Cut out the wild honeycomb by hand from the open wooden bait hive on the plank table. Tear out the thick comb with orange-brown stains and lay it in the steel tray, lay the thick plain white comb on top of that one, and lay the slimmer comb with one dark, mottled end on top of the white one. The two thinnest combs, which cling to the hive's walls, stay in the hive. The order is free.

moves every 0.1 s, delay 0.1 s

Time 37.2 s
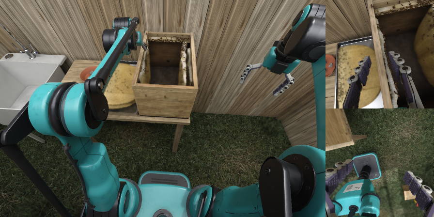C557 R598608344500600499587500451116e551548248 L476620430508577564600496492047e462555284

L568501502500502494500
L568502502500502493500
L568502502500502493500
L567502503500502493500
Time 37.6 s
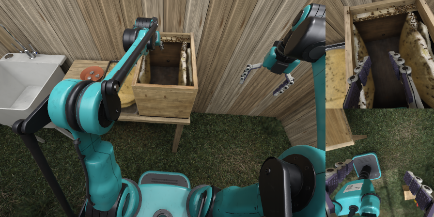C557 R598608344500600500587500451116e551548248 L499621431515576563599489490047e467557287

L566503503500502493500
L563505502500502494500
L555509502500501495500
L546515501500501496500
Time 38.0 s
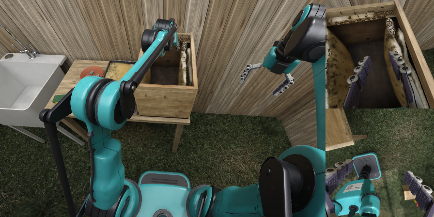C557 R598608344500600500587500451116e551548248 L521624432521575563598482489047e474560292

L532520501500501497500
L521522501
L511519501
L505513500
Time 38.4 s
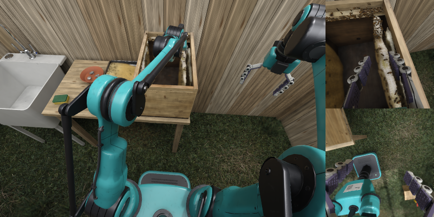C557 R598608344500600500587500451116e551548247 L530631433523574563597480488047e477564295

L502507499500500499500
hold
hold
hold
